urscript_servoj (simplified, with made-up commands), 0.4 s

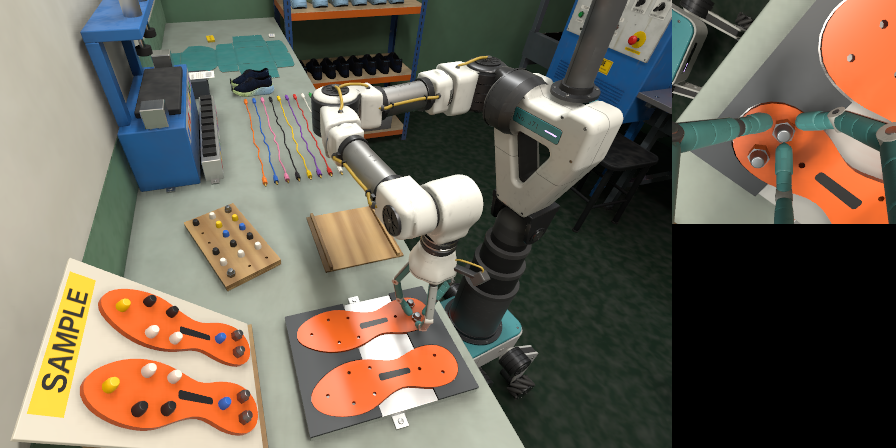R joints 95 8 -89 95 -91 91 -94, 423 135 879, 0 0 -100, 100 2 0, 23, tips 0 -18 199, 16 9 199, -15 9 200. Torso joints 278. Base. Camera 777 452 1529, -34 -66 -67, -90 44 2
servoj([1.6595, 0.1333, -1.5456, 1.6523, -1.5805, 1.5932, -1.6445])
rq_move(222)
set_thumb([0.000, -0.018, 0.199])
set_index([0.016, 0.009, 0.199])
set_middle([-0.015, 0.009, 0.200])
set_torso([0.278])
set_base([0.000, 0.000, 0.0000])

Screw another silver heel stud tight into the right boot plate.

servoj([1.6541, 0.1339, -1.5493, 1.6511, -1.5850, 1.5884, -1.7424])
set_base([0.000, 0.000, -0.0002])
